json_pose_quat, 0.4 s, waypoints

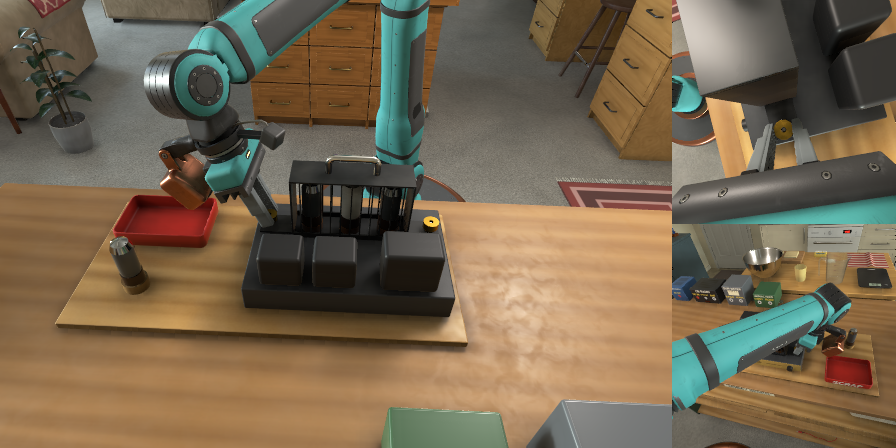R 617 -172 82, -5 38 -92, 99 12 -1, 22. Base. Camera 1117 36 547, -72 -14 -68, -21 98 2
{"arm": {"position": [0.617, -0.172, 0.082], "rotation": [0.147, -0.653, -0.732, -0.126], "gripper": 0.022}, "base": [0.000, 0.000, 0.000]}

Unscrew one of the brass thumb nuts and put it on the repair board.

{"arm": {"position": [0.621, -0.170, 0.081], "rotation": [0.194, -0.219, -0.955, -0.045], "gripper": 0.000}}
